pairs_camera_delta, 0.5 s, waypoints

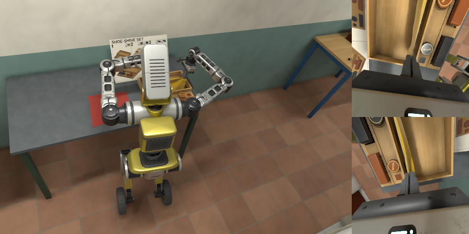R 57 -284 1780, -29 63 72, -38 -76 52, 2. L -136 -239 1702, -4 57 82, 40 76 -51, 2. Base. Camera 1337, 17 -61 -77

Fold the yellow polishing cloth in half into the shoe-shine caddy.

R: position x=+0 y=+0 z=+0 rotation rx=+0.1 ry=+0.0 rz=-0.1 grip=-2 | L: position x=+0 y=+0 z=+0 rotation rx=+0.0 ry=-0.1 rz=+0.0 grip=-1 | base forward=+0 left=+0 turn_left=+0.0
